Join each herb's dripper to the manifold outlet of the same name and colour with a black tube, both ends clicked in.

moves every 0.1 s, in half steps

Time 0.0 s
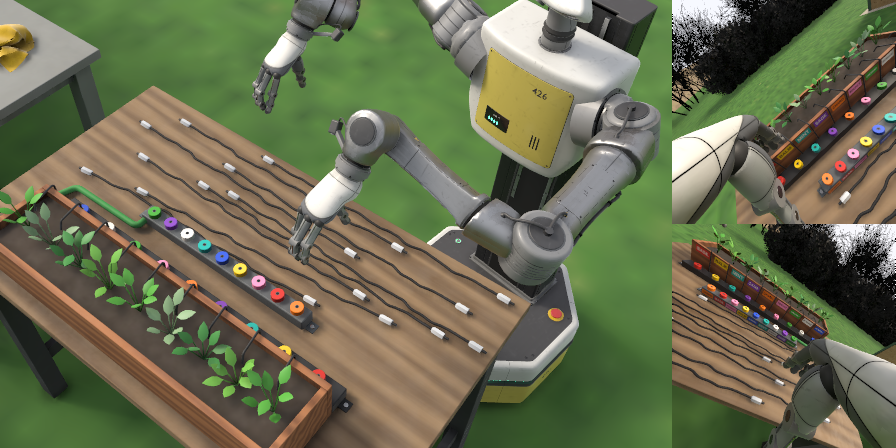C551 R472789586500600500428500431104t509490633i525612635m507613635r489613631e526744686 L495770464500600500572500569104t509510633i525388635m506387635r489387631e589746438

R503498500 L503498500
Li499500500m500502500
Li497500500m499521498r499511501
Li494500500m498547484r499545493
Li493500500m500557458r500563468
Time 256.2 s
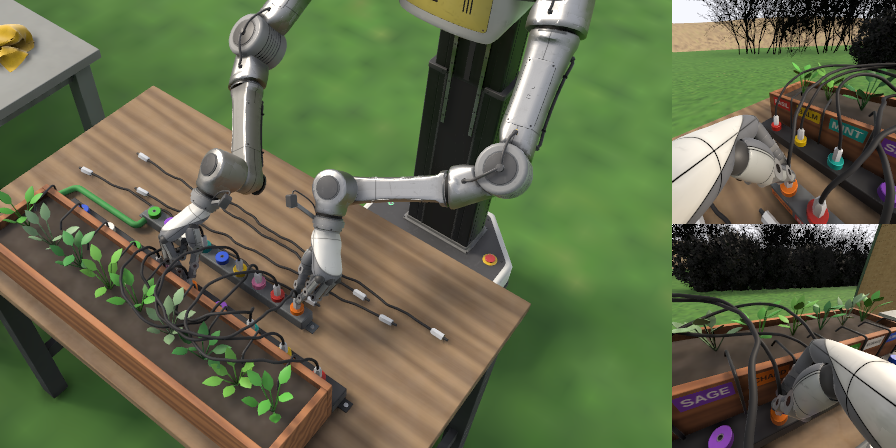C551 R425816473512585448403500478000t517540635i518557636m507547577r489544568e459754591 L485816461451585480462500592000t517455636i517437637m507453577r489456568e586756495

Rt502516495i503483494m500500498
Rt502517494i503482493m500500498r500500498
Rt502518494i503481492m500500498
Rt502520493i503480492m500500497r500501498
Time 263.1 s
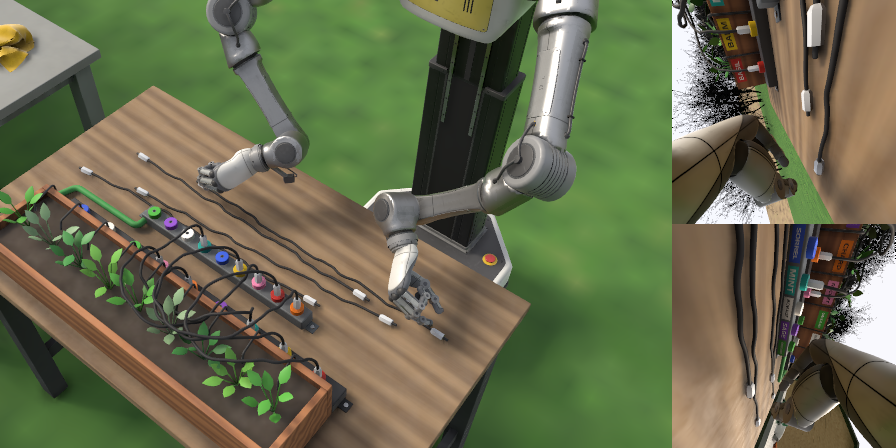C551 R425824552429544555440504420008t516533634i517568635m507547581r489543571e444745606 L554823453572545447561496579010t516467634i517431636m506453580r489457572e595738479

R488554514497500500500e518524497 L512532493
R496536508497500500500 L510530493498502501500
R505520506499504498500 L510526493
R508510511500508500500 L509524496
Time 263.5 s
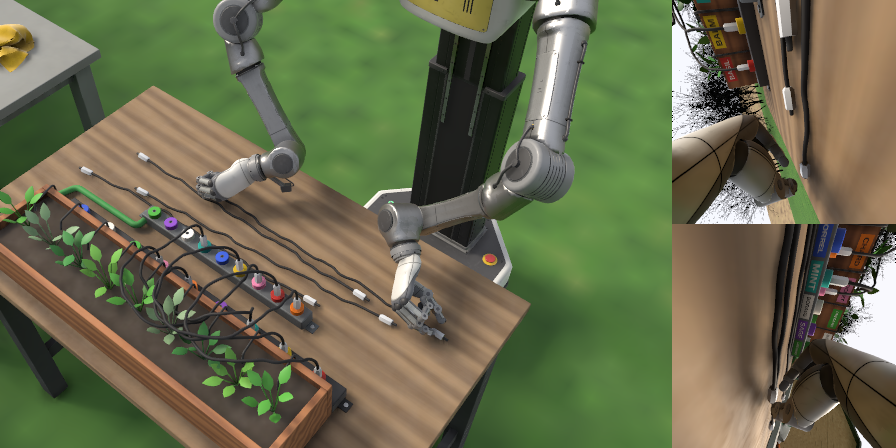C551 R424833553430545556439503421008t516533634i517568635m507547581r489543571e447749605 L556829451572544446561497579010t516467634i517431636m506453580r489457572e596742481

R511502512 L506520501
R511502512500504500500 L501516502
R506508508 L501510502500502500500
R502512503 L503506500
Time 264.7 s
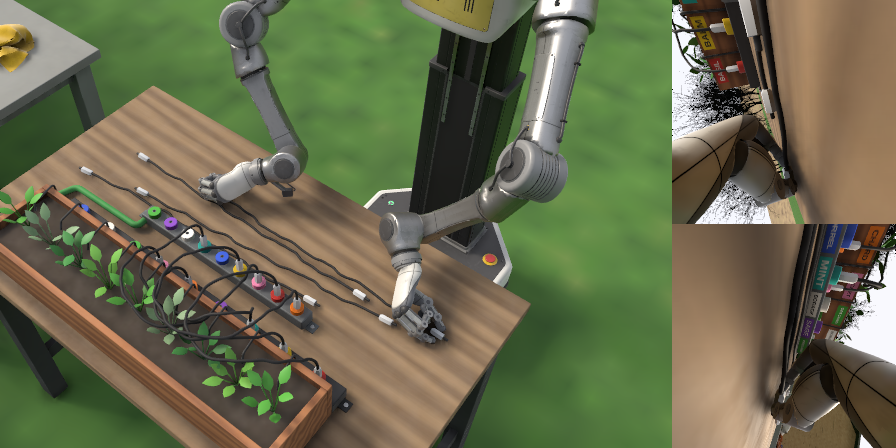C551 R425836555432544559436503423007t516533634i517566635m507547581r489543571e450752605 L557836451571544445562497578009t516467634i516431635m506453580r489457572e594746484

Rt501505500i500498501 Lt501495500i501505500
Ri500497501 Lt501495500i501505500
Rt500504499i500497499 Lt501495500i502506500
R501506502t501515495i502488495m500500497r500500498 Lt500499499i500503499
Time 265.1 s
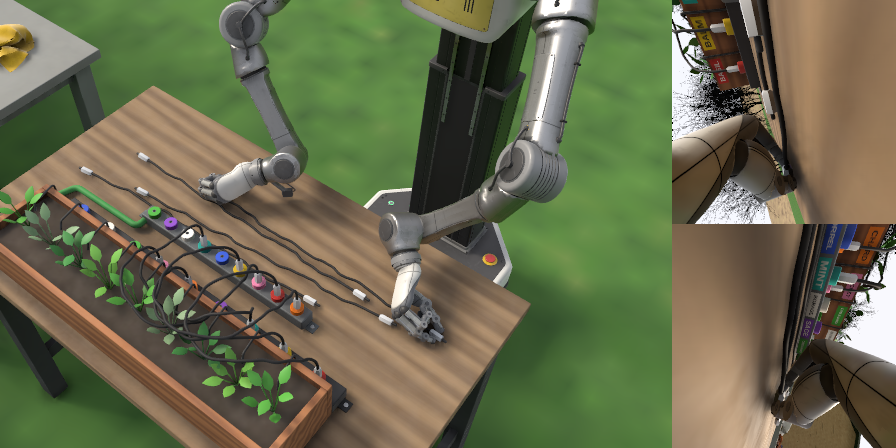C551 R425835554432544558436503423004t516535635i517564636m507547581r489543571e450752605 L556836450571544445562497578004t516463635i516434636m506453580r489457572e594746484

Rt502525490i504478490r500500497 Lt501489496i502513495m500500499r500500498
Rt503527489i505475488m500500496r500500497 Lt502479492i504523491m501500496r500500497
Rt503526489i505474488m500500497r500500497 Lt503473489i506529487r500500497
R504498502t502525490m500500497r500500497 L501496504t502474489m500500497r500500497
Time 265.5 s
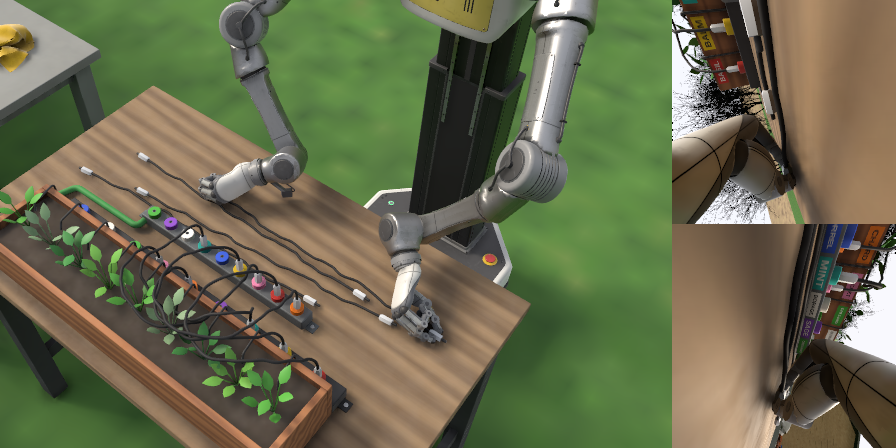C551 R424835554432544558436503423001t517538633i517563635m507547576r489543568e450752605 L556836450571544445562497578001t517461634i517435635m507452577r489457569e594746484

R507488500t502525490m500500497r500500497 L500486507t502475489m500500497r500500497
R509470499t502525490m500500497r500501497 L496468508t502475490m500500497r500500497
R510450497t502522491i504477490m500500497r500501497e480474497 L493452510t501483494i504520492m500500497r500500497
R512448496t500514496i502485495m500500497r500501497 L493448510t500490497i502513496m500500497r500499497
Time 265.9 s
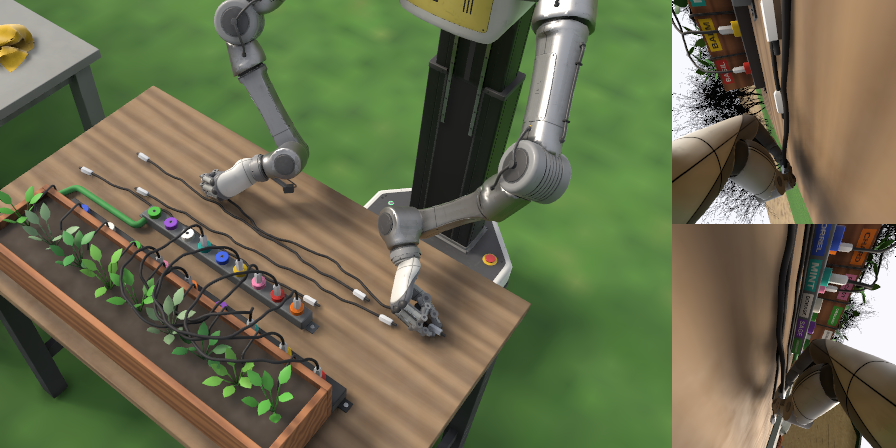C551 R426830554432545558436503423001t516538634i518563635m507548573r489544564e447749605 L555830452571544445562497578000t517461634i517436635m507452573r490457565e595743481

R509458496t501516495i502483494m500500497r500501497 L494458509t500489496i502514495m500500497r500499497
R506474498t501519493i502481492m500500497 L498474507t501485495i502517494m500500497r500499497
Rt501512496i502488496m500500497r500501498 Lt500489496i502513496m500500497
Rt501511496i502489496m500501498r500502499 Lt500489496i502512496m500500497r500499498
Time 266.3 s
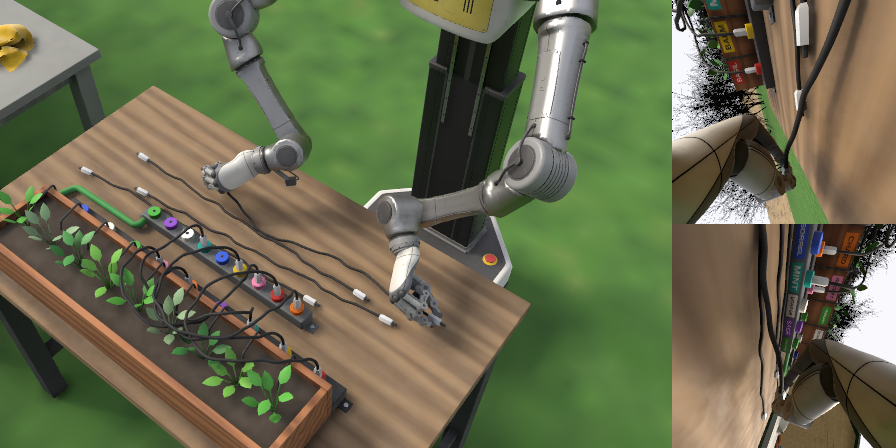C551 R427825553432545558436504423002t516537634i517562635m507548569r489545561e445746605 L555824453571544445562497578001t517462634i517436635m507452570r489455561e596740479

Rt501511496 Lt500489497m500499498
Rt501512496 L501498502t501488497r499498499
R501492502497502500500t501517494i502485494 L501492502502498503500t501483495i503517494
R501482502494504495500t502518494i503484494 L500482500505496506500t501482493i503518493
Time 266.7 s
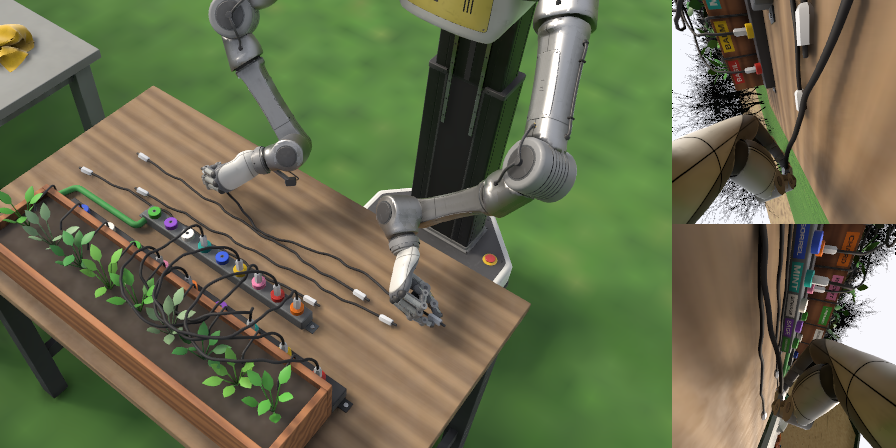C551 R427824553433545558436503423003t516536634i517562635m507549568r489547560e445746606 L555824453571545446562497579002t517462634i517436635m507451568r489453560e596739479

R502466499489506488500t502519494 L498464501508492514500t501481493i503519493e514470482
R502448499483510483500t502518494i503484494 L497446502513488521500t501481493e526456474
R503434498479514478500t501518494i502483493 L495432504517486527500t502480493i504521492e538450470
R505428496477516475500t502520493i503481492 L494426505518484529500t502476490i505525489e544452473
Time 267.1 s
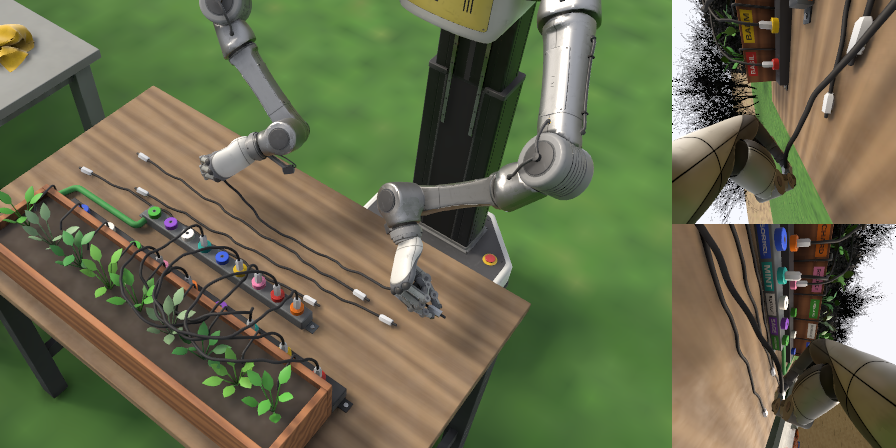C551 R427815552443559557431503428002t516537634i517562635m507549568r489547560e439740611 L553815453567559456556498583001t517461634i517436635m507451568r488453560e602731474

R505426494476516473500t502524491i504477490 L490424507520482530500t503472488i506529487e542454477
R505428494474516474500t503528488i505474487 L488426507520482530500t503468485i506532484e540456481
R507428492475516476500t503531486i504470485 L486428508520482530500t504465482i507535481e538458485
R507428492477516475500t504535483i506467482 L487426509518482529500t505461479i508538478e538460487
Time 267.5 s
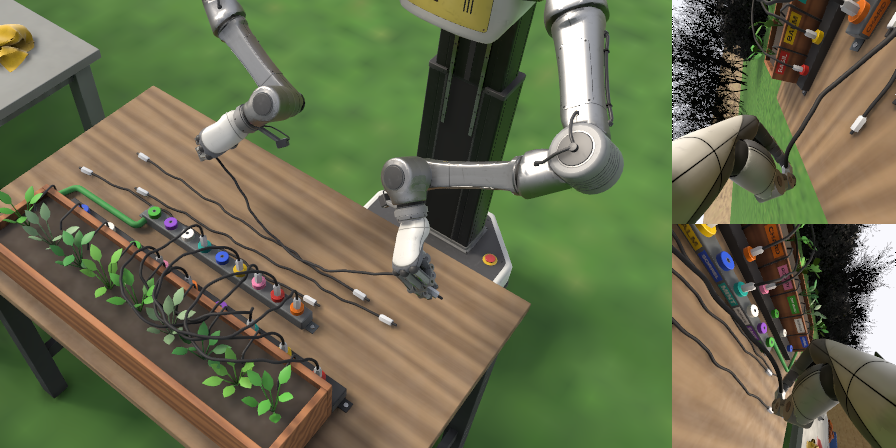C551 R429801550462578549424503435001t516538634i517562635m507549568r489547560e433732619 L550800455556578473546497589000t517460634i517437635m507451568r488453560e612722470

R508428494476516473500t505538480i508464479 L489426508518482529500t504465482i507536480e539462489
R508430494476516473500t504535483i506467481 L489428508520482530500t503469485i506533483e540462491
R508430494476518473500t503528488i505472486m500500499 L489428508520482530500t503472488i506529486e541462492
R508430494477516475500t503527488i505473487 L490428510520484530500t502480492i504522491m500500499r500500499e538464495
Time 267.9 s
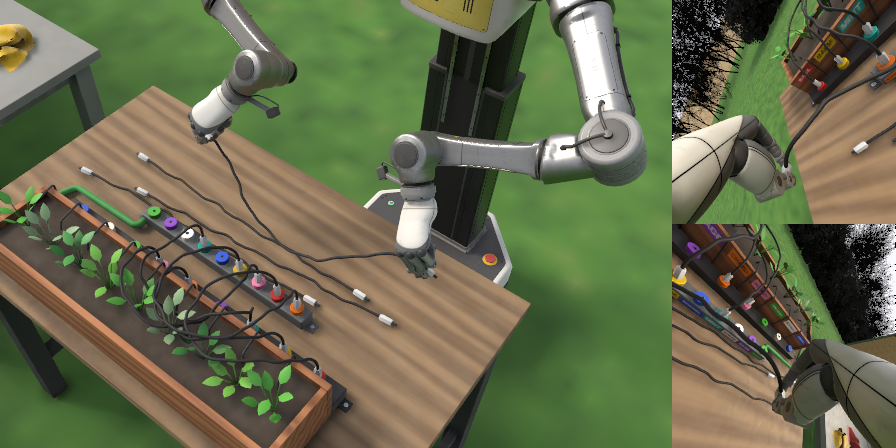C551 R432787548483591537418508444001t517538634i518562635m507549568r489547560e429725627 L547786458540591491536493593000t517460634i517437635m507451568r488453560e620714468

R508432494475516476500t502519493i503481492r500500499 L487430509518484531500t501483494i503519493e538470497
R510432493474516474500t502517494i503483493 L485432511518482531500t501483494e533470498
R513434491476516473500t502517494 L482436513520482530500t502482494r500500501
R515436487476516473500t502517494e493474520 L477440519520484530500t502482494m500500501
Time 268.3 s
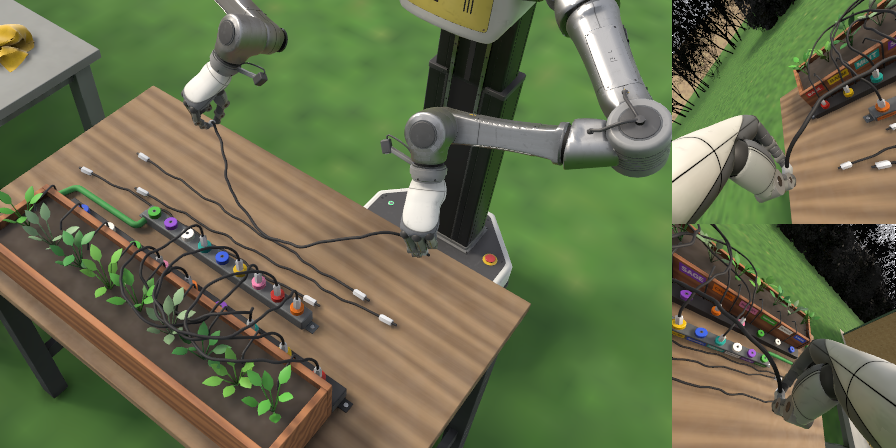C551 R435774546504598521414514451002t516537634i518562635m507549567r489547559e427719634 L543772461519598508526487596001t517461634i517437635m507451567r489453559e628707467

R519440481476516473500t501517494r500500501e495478516 L471444521520484530500t502481493
R522444479474516474500t502518494e496484515 L468448524520482530500t502482493
R524446478474516474500t502518494m500500501 L466450525520482530500t502482493
R525448477476516473500t502518494 L466452528521484532500t502482493
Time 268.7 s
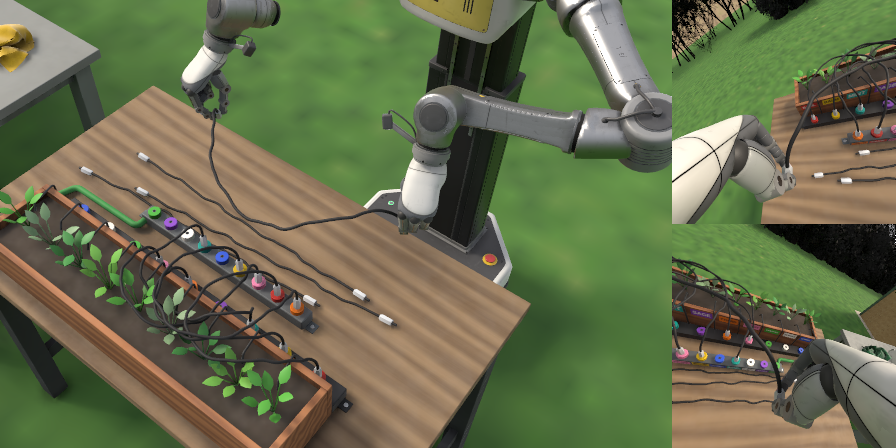C551 R439762540524597501412522458002t516537634i518562635m507549567r489547560e426715638 L535761466495597523518479596001t517461634i517436636m507451567r488453560e631705468

R525450477476514473500t502518494 L467454526520484530500t502482494
R525452477477514475500t502518494 L469456525518484529500t502480492i504521491
R523460481480512480500t502518494 L472462523516486525500t502481493i504520492
R517470485485510486500t502518494 L480472517511490519500t501482494i503519493
